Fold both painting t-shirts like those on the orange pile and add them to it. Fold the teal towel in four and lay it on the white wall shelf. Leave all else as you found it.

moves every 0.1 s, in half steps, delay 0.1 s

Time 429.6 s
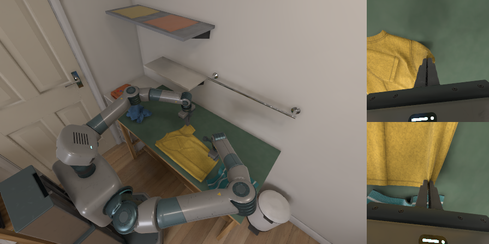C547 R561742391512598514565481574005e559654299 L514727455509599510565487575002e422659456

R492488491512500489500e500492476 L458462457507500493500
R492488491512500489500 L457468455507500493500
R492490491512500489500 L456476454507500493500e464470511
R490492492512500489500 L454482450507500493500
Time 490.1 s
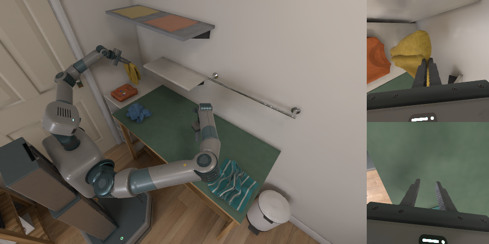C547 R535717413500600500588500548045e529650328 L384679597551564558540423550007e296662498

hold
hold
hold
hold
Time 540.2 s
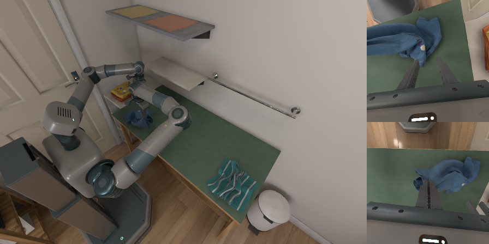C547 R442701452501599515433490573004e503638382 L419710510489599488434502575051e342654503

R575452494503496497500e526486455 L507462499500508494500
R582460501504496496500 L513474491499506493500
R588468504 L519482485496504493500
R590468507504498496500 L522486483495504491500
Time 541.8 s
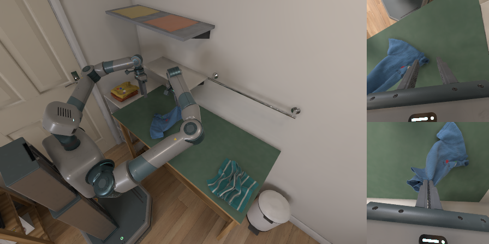C547 R502678457508597522426491566004e515638362 L431698503508598480444521580051e344652503

R589468506 L519484483495502491500
R583470506503498494500 L518486484495502491500
R558478504 L513490488
R528488501502498496500
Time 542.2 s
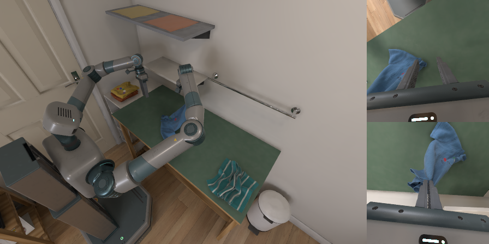C547 R517673458509597524425491565004e515637362 L435695500513596477446526580051e345653503

hold
hold
R499498499
hold
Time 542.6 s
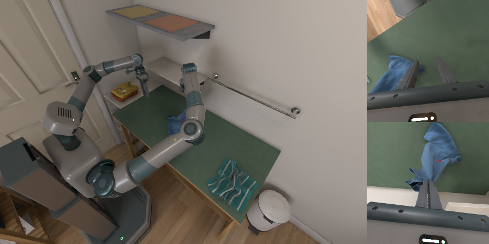C547 R519673459511596525424492565004e515637362 L435695500513596476446527580051e345653503

hold
hold
hold
hold
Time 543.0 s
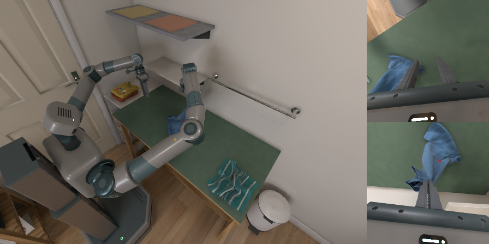C547 R519673459511596525424492565004e515637362 L435695500513596476446527580051e345653503

hold
hold
hold
hold
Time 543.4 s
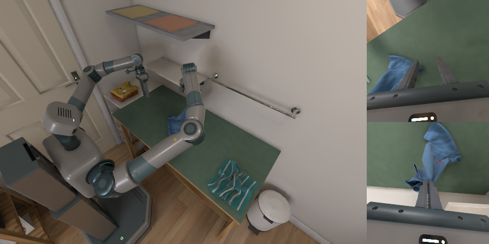C547 R519673459511596525424492565004e515637362 L435695500513596476446527580051e345653503

hold
hold
hold
hold
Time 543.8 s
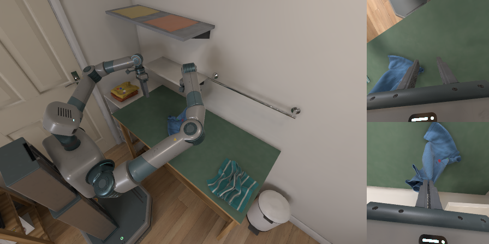C547 R519673459511596525424492565004e515637362 L435695500513596476446527580051e345653503

hold
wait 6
L522522483507514499500
L546544467511528498497
L563564454516538499500
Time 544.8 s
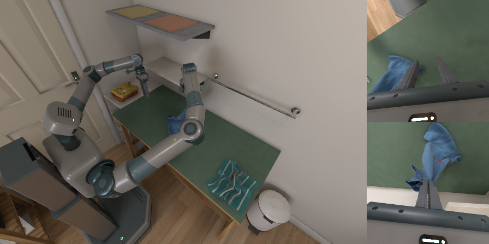C547 R519673459511596525424492565004e515637362 L437697499513597477449526582051e348654503

L569566451516540499500
L568568452516540499500e577518490
L566566454516540499500
L566568454517538498500
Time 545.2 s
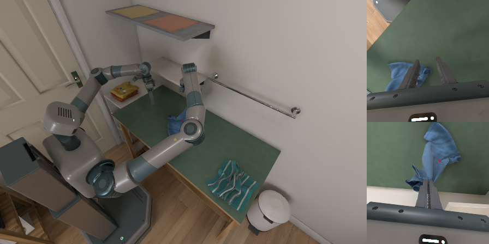C547 R520673459511596525424492565004e515637362 L449709491508598484471518594048e361657501

L568566452517538498497
L566568454517540498500
L567564455516538499500
L560556462511534501500
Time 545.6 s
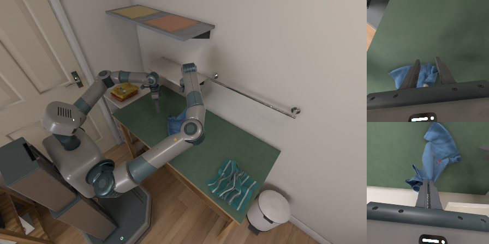C547 R520673459511596525424492565004e515637362 L461721483505600492494508600045e374661498

L551548467507526502500
L547542474507522502500
L542540475506520503500
L542540475506520503500
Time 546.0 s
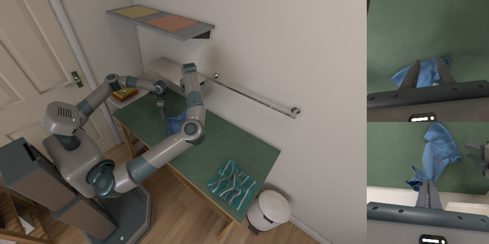C547 R520673459511596525424492565004e515637362 L470730478503600497510503599045e385664494

L542540475504520502500
L545540475504520502500
L542538478504518502500
L528526483503514503500
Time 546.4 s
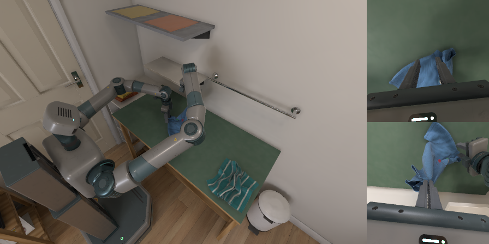C547 R520673459511596525424492565004e515637362 L478737473501600499522501597045e395668489

hold
hold
L497498500501500499500
hold
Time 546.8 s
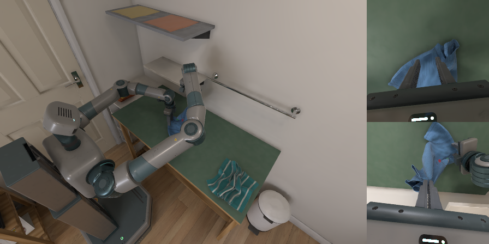C547 R520673459511596525424492565004e515637362 L481740472499600500527500596045e397669487

hold
hold
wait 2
L496498501
hold
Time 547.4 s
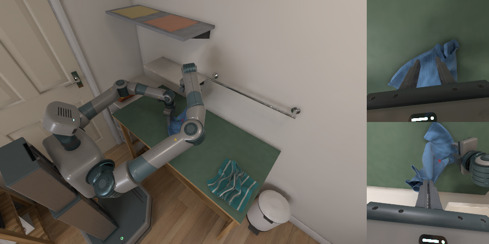C547 R520673459511596525424492565004e515637362 L481740472500600500527500596045e397669487

hold
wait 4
L500506500
L500514500
L499520499
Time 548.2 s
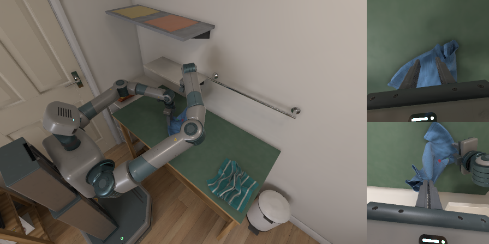C547 R520673459511596525424492565004e515637362 L481740472500600500527500596045e397670487

L497522500
L497520500
L497520500
L499520499
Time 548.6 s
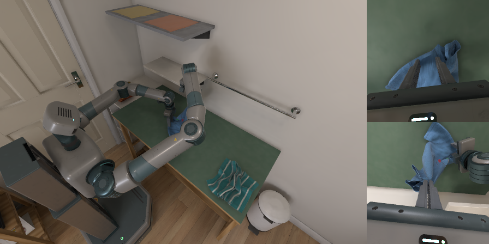C547 R520673459511596525424492565004e515637362 L481744472500600500527500596045e397672487

L499520499
L497514500
hold
L497506500
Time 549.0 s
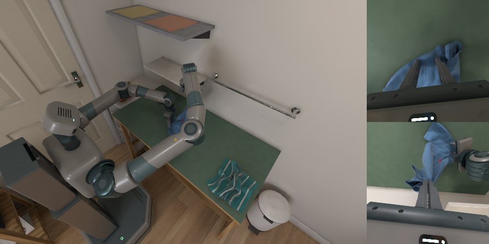C547 R520673459511596525424492565004e515637362 L481747472500600501527499596044e397673488

hold
hold
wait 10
L497506500499500501490
L497504500
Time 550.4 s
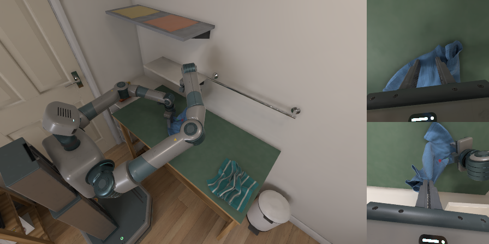C547 R520673459511596525424492565004e515637362 L481747473500600501527499596040e397673487

L497504500499500501490
L497504497499500501492
hold
hold
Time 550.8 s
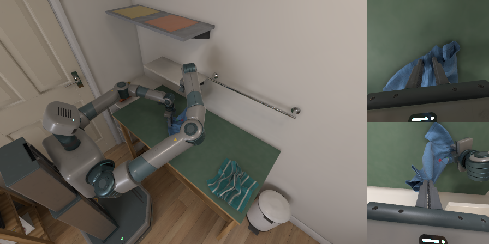C547 R520673459511596525424492565004e515637362 L481747473500600501526499596027e397673487

L496504496497500500492
hold
L497504497499500501492
hold
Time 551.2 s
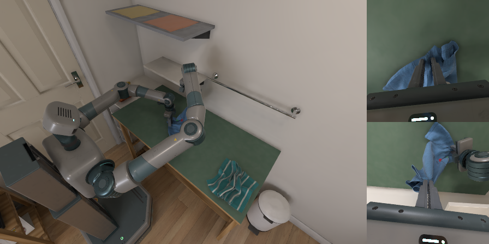C547 R520673459511596525424492565004e515637362 L481747473500600500526499596012e397673488

L497504497499500501494
L497504497500500500494
hold
hold
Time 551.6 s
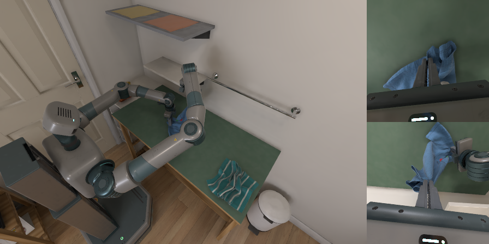C547 R520673459511596525424492565004e515637362 L481747473500600501526499596005e397673487

hold
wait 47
R506496489501508507500 L490482498499502501500
R512496478502518514500 L485460498499504501500
R519494470503524519500 L482442500
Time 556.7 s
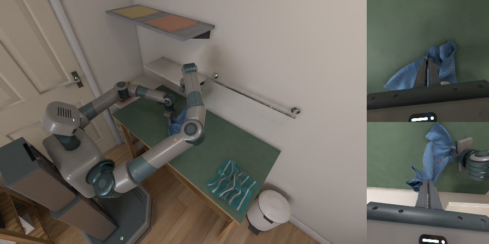C547 R521673457508597525428489568004e516637361 L480745473500600501527500596005e396672488

R517494468503526519500 L482434500500504500500
R520494468502526520500 L482432500500504500500
R520494471502526520500 L480432502500506500500
R520494471502526520500 L481432503
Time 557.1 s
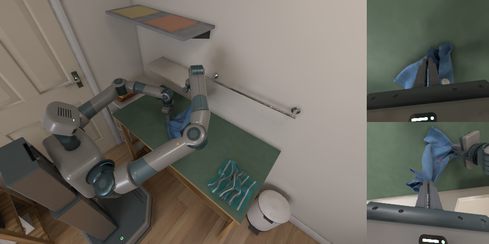C547 R525672452501597525441480578004e519639356 L477733473500600501530499596005e393666489

R519492470502526520500 L482434500499504501500
R516488464500526521500 L480432496499506499500e487462501
R515482460502528523500 L478430493497508497500
R509478457500528524500 L474426492497508497500
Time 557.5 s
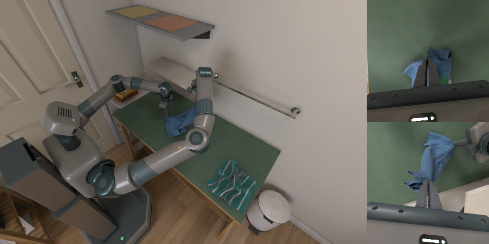C547 R528671446493596527457473586004e521640351 L474722473501600500533500594005e390659490

R508476455500528524500 L474426492497508497500
R508476455499526525500 L474426492497508497500
R511478455499526525500 L474428492497508497500
R511476455499526525500 L474426492497506497500
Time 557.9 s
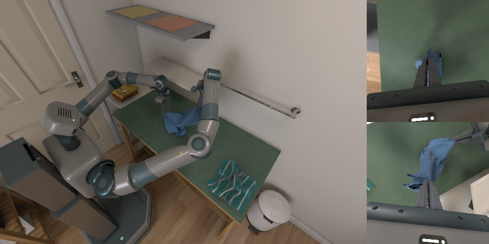C547 R530667439483594529476468592004e523641345 L470709471503600498537500593005e386653491

R509476457497526524500 L475426490497506497500
R509476457499528525500 L472426490497508497500
R509476457499528525500 L474428492497508497500
R512476457500528524500 L474426492497508497500
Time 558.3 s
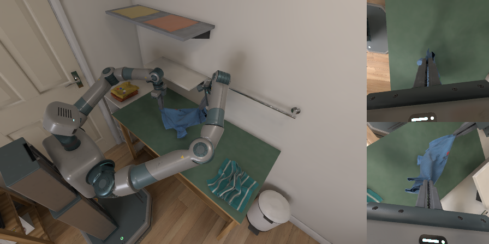C547 R532663431474591531497467594004e525642340 L466697470505600497541501591005e381647491

R509476457500526524500 L475426490499508499500
R503476459496524525500e503500473 L477426486499508499500
R496476460492522526500 L478426482499506499500
R491476460490522528500 L478428479497506497500
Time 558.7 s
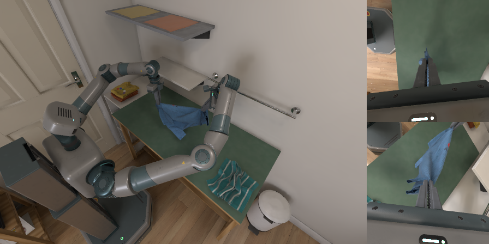C547 R534659424465587535516469594004e526642334 L462684468506600496545501589005e379641490

R489478461490522528500 L477426478499506496500e488460487
R489478461492522526500 L479428476499508496500e481446482
R491476460490520528500 L480426475499508496500e480440478
R489474458490520528500 L480426475497506497500
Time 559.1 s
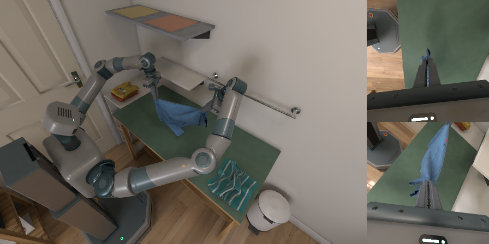C547 R533656417455582535532478592004e526643329 L459672464508600495549501587005e376632487

R489476461490520528500 L480426478497506497500
R491476463490520528500 L480428478499506496500e490460480
R492476461490522528500 L480428478499508496500e482448474
R491476463490522528500 L479426476499508496500e482448471
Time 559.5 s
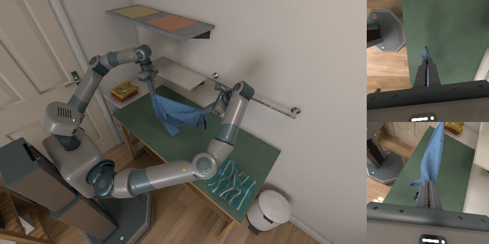C547 R532652411446576536546490588004e527644325 L456660460510599493553500585005e373624483

R491476463492520526500 L480428478499506496500
R493482474495514518500 L485450484
hold
hold
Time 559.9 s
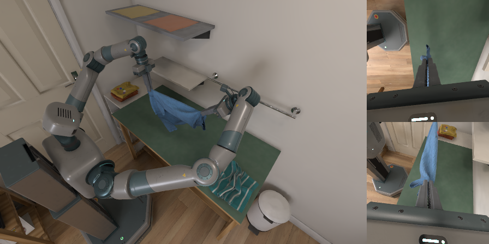C547 R531649406441571539555500583004e528645321 L454650457512599493555500584005e370618480

hold
R494498500
L496498498
hold
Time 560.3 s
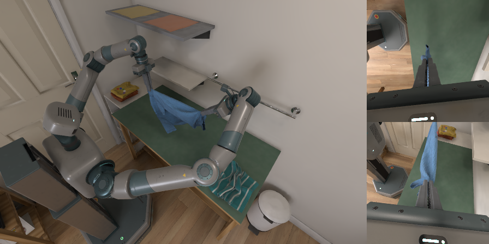C547 R531649406441571539555500583004e528645321 L454650457511599492555500584005e371618480

hold
R497498500
R496498501
R493498504
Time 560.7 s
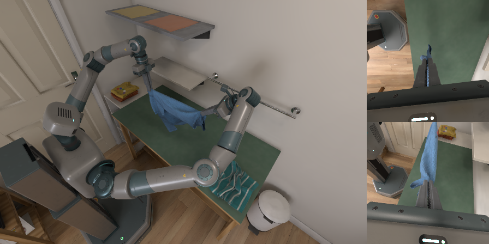C547 R531649406441571539555500583004e528645321 L454650457511599493555500584005e371618480

L494498500
hold
hold
hold
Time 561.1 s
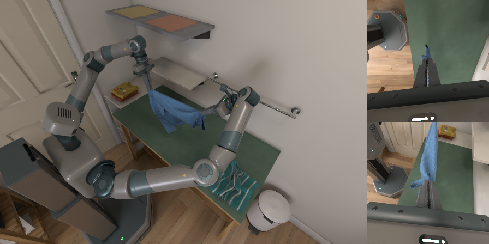C547 R530649406441571539555500584004e528645321 L454650457511599493555500584005e370618480

hold
hold
hold
hold
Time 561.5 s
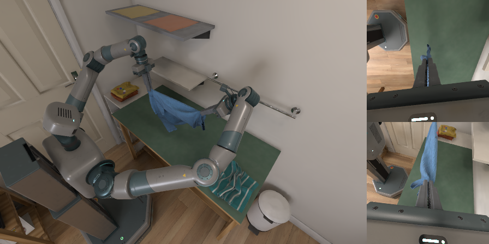C547 R530649406441571539555500584004e528645321 L454650457511599493555500584005e370618480

hold
hold
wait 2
B500499500
B501491500
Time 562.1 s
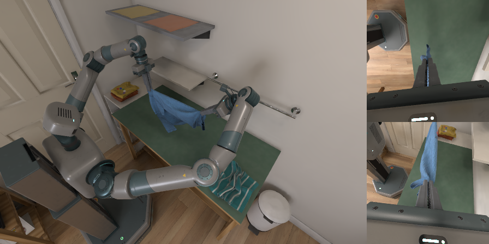C547 R530649406441571539555500583004e528645321 L454650457511599493555500584005e370618480

B503477500
B505461499
L509500492 B506450499
B506443499
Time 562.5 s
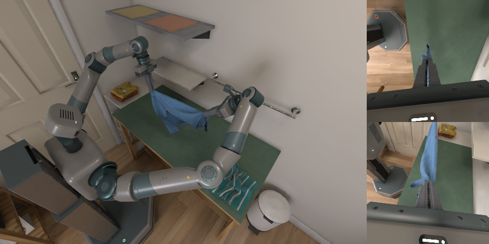C547 R539649401441571539555500583004e539645312 L463650451512599492555500584005e383618472

B506442499
B506446498
B505456498
B504468499
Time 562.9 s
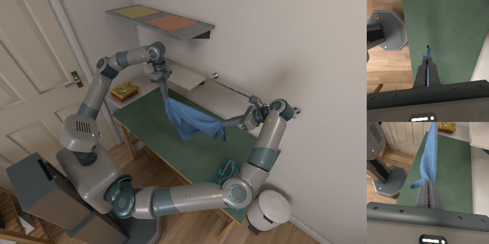C547 R561649385441570540556500583004e558645298 L484650436511599493555500583005e402618459

B502483500
hold
hold
hold
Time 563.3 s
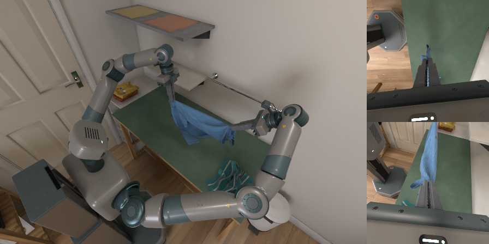C547 R565649382441571540556500583004e562645296 L489650433511599492555500583005e405618457

hold
hold
hold
hold
